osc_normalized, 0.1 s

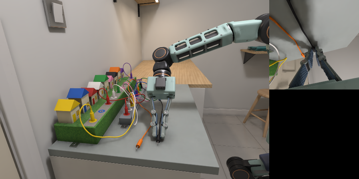R 588 228 23, 1 71 -71, -100 2 0, 11. Base. Camera 559 659 303, 21 -93 -31, -98 -21 -5

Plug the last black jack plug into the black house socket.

[0.012, -0.017, 0.062, -0.056, -0.055, 0.000, 1.00, 0.000, 0.000, 0.000]
